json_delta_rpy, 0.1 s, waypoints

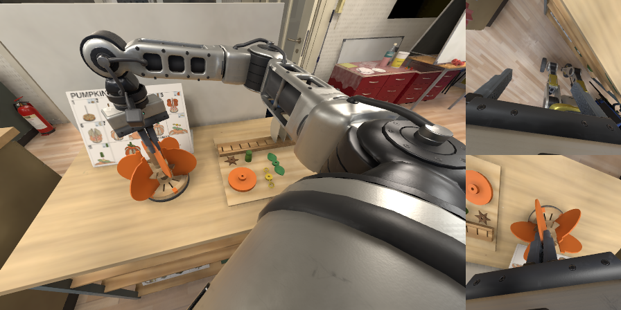R 453 -146 233, 0 0 -100, 8 100 0, 3. L 280 250 302, 0 0 -100, 0 -100 0, 110. Base. Head -48 45. Camera 95 -60 508, 47 -52 -71, -74 -67 0

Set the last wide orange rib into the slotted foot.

{"right": {"position": {"x": 0.2, "y": 0.1, "z": -7.1}, "grip": 0.00}, "left": {"position": {"x": -0.2, "y": -0.1, "z": 0.1}}}
